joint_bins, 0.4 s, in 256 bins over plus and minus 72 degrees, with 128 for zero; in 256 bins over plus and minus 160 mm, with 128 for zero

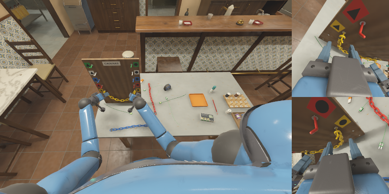R joints -23 7 96 -14 -53 59, 621 -34 194, 77 11 -63, -29 -81 -51, 54. L joints 7 13 90 26 -61 3, 671 197 200, 69 -31 -65, 4 -89 46, 57. Torso joints 790. Base. Camera 102 -16 906, 56 -13 -82, -22 -98 0

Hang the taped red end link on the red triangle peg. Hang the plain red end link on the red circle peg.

135 112 147 136 129 130 211 122 117 142 126 127 81 209 128 128 128 128
